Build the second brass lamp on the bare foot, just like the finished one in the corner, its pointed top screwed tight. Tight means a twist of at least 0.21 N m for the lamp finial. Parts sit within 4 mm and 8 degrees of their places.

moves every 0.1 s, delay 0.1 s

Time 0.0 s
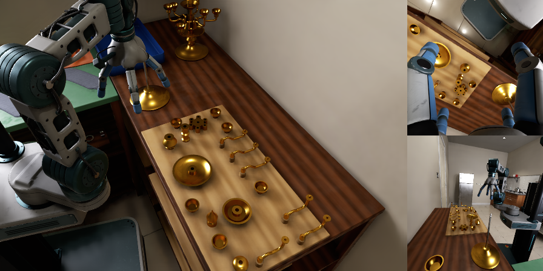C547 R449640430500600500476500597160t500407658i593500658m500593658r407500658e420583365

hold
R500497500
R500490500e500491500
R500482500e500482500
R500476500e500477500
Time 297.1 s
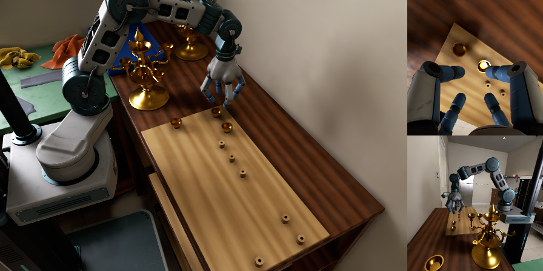C547 R517679459499600500521500402058t500462657i538500657m500539658r462500657e457583441

R507537493500507499500
R502528498501504499500
R501520499
R500511499500501499500
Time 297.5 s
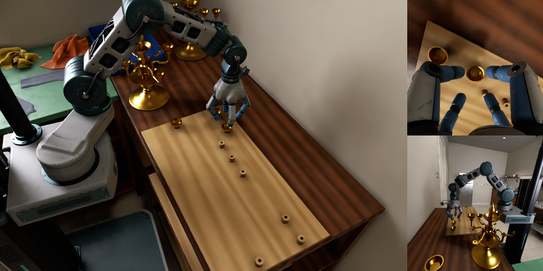C547 R520693456500600500512500401058t500462657i538500657m500539658r462500657e463589441

R500504500
R499501501500500500500
hold
hold
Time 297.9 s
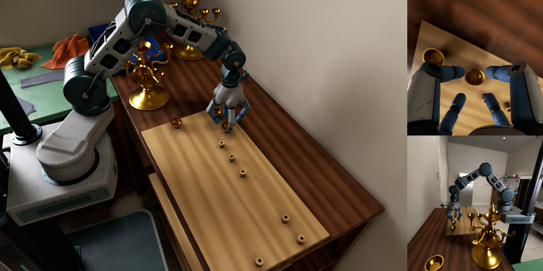C547 R520696456500600500512500401058t500462657i538500657m500539658r462500657e463589441

R500505500
R500511500
R500516500
R500517499
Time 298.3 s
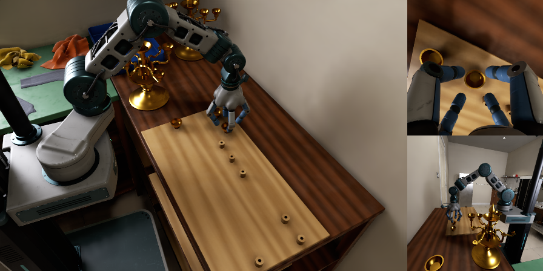C547 R520700456500600500512500401058t500462657i538500657m500539658r462500657e464591441

R500514499
R500509500
hold
R500501500
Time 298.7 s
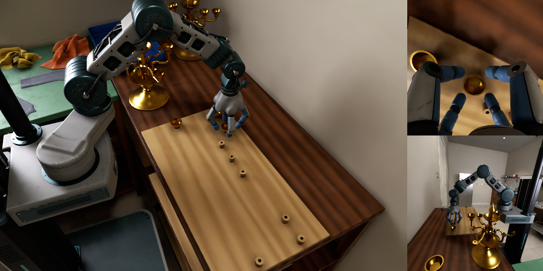C547 R520704456500600500512500401058t500462657i538500657m500539658r462500657e466593442

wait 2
Rt500504500i496500500m500494499r505500500
hold
Rt500504500i496500500m500494500
Rt500504500i496500500m500496500r505500500
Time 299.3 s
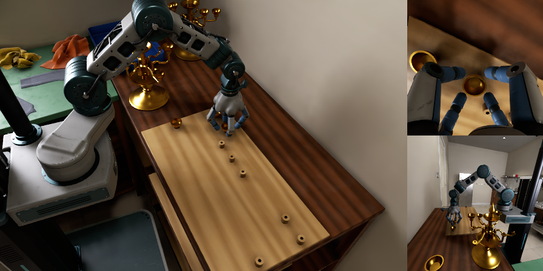C547 R520704456500600500512500401050t500465657i535500657m500534657r465500657e466593442

Rt500504500i496500500m500496500r505500500
Rt500504500i496500500m500495500
Rt500504500i496500500r505500500
Rt500499500i496500500m500496500r502500500
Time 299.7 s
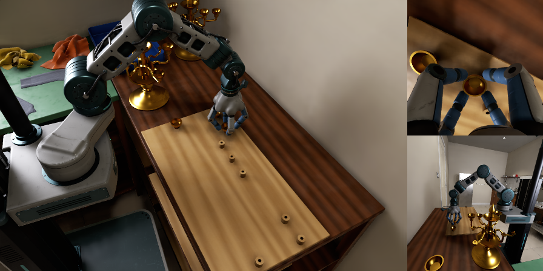C547 R520704456500600500512500401041t500470657i531500657m500530658r470500658e466593442

R500497500t500499500i496500500m500501500r499500500
R500493500t500512495i484500493m500482492r518500492
R500485500500499500500t500524489i467500482m500466481r535500481
R500475500500497500500t500532482i456500469m500455469r546500468
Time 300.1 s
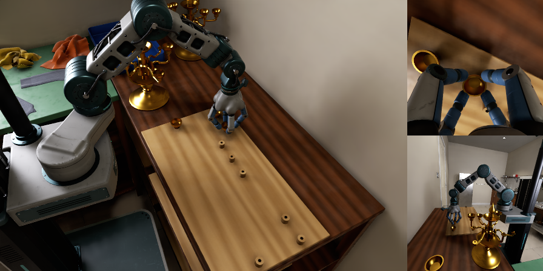C547 R520701456500600500512500401037t500471657i528500657m500527657r471500657e465591441

R500464500500495500500i457500470r545500469
R500454500500494500500t500529484i458500471
R500447500500492500500r544500470
R500444499500492501500
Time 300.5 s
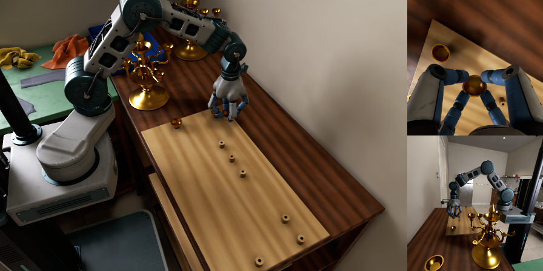C547 R520683456501600500521500402036t500472656i527500656m500527657r472500657e458583439

R500444499500492501500
R500444500500491501500e486491497
R498444501500491500500e486491497
R493444504499492500500
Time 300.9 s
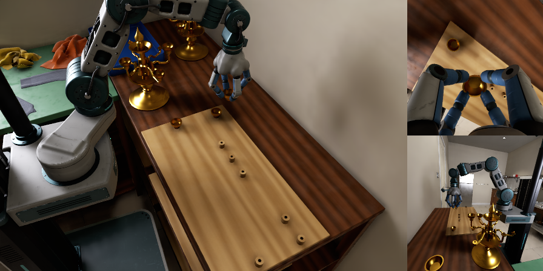C547 R520659456501600501533500406036t500472656i527500656m500527657r472500657e451578437

R486447506499492501500
R477452510500491501500
R468459515500491501500
R459469519500492500500
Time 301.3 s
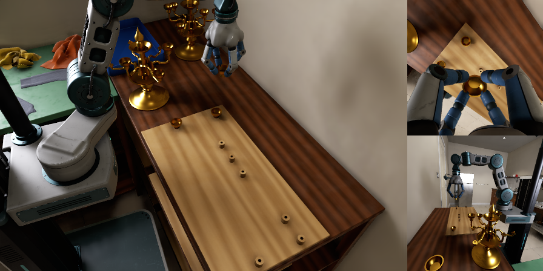C547 R510638460500600500545500411036t500472656i527500656m500527657r472500657e442573437

R454479522500492500500
R450488523500491501500
R449494523499491501500
R449497523499492501500
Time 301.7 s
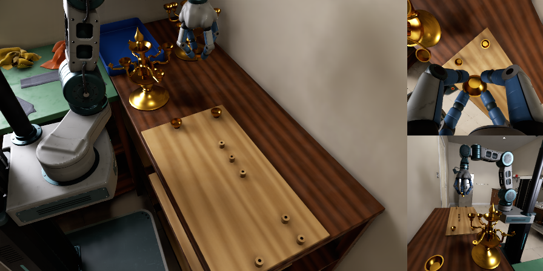C547 R490632470501600500556500417036t500472656i527500656m500527657r472500657e425570437

R449498523500492501500
R449498523500491501500
R449498523500491500500
R449499524500491500500
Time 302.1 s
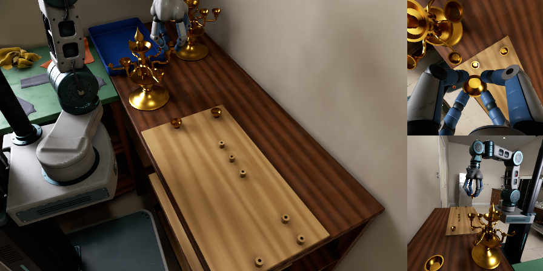C547 R465632481501600500567499426036t500472656i527500656m500527657r472500657e411568435

R449499523500492501500
R449498523500492501500
R449498523500492500500e477500499
R449499523500491500500e479500500
